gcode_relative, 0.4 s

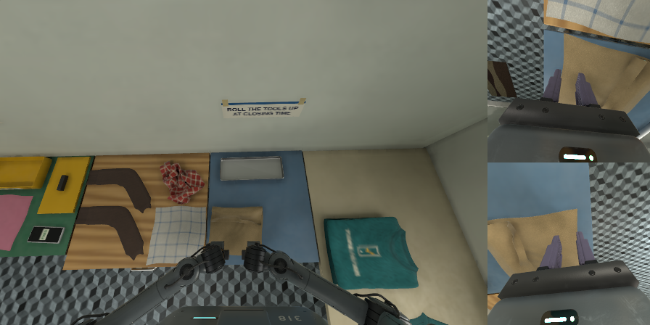R 137 -39 52, 0 0 -100, -100 -1 0, 30. L 137 102 52, 0 0 -100, 100 1 0, 30. Base. Head 0 69. Camera 216 0 918, 36 0 -93, 0 -100 0

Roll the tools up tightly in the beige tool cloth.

T1 G91 G1 X-2.3 Y-0.2 Z-36.4
T2 G91 G1 X5.6 Y0.2 Z-36.6
